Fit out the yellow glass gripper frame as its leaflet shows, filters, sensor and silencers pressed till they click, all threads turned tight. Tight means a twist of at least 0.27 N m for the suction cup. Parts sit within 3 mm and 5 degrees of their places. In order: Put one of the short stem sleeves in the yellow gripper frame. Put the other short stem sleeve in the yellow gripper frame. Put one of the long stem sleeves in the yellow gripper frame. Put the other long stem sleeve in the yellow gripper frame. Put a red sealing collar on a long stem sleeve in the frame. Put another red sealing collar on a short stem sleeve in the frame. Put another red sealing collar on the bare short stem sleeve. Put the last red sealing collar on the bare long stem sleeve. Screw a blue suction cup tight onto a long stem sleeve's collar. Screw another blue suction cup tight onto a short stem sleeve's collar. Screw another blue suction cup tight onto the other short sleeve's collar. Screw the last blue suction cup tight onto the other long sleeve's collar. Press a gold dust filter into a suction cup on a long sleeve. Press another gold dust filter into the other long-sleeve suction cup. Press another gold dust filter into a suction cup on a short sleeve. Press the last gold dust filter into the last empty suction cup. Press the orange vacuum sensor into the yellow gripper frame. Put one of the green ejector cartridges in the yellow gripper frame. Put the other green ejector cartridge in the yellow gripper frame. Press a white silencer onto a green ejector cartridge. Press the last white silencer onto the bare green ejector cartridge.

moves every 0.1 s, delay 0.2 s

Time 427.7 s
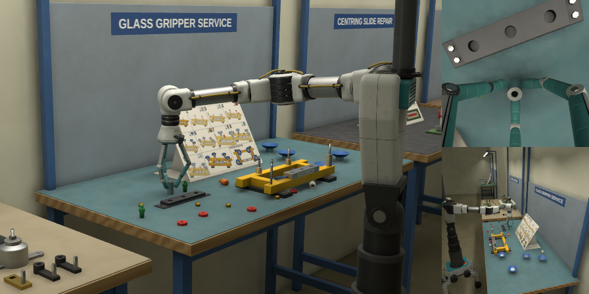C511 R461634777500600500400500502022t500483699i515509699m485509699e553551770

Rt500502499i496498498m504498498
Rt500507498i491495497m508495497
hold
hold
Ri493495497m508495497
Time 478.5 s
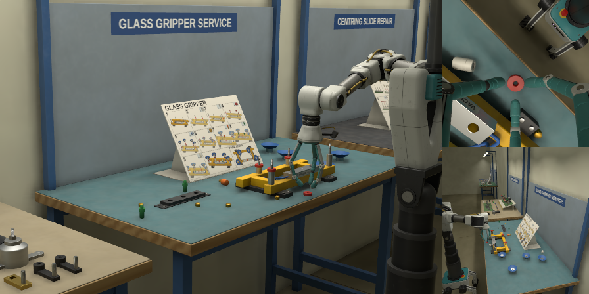C511 R576633781500600500456500410035t500475699i520512698m480512699e646537834

hold
R500500499
R500507499
R501514499e500506500
R501518499
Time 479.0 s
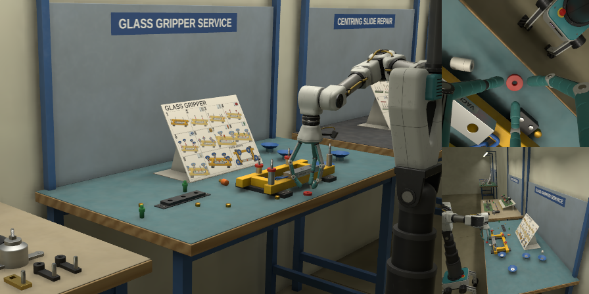C511 R576633781500600500456500410040t500473700i523513699m477513700e647537834

R501517500501500500500
R500511499
R500505499
hold
Rt500503500i498499500m502499500
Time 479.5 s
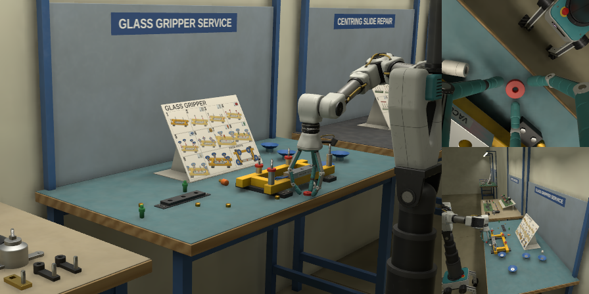C511 R576640781500600500456500410040t500473700i523513699m477513700e645540834

Rt500505500i496498500m504497500
Rt500505500
Rt500505500i497498500m504498500
Rt500505500i497498500m504498500
Rt500505500i497498500m504498500
Rt500505500i497498500m504498500
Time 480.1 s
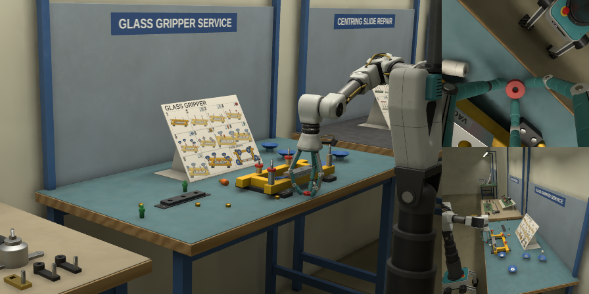C511 R576640781500600500456500410030t500479700i519511699m481511699e645540834

Rt500503499m503498499
Rt500506497i492495497m508495497
Rt500507497i491495497m509494497
Rt500506498m508495497
hold
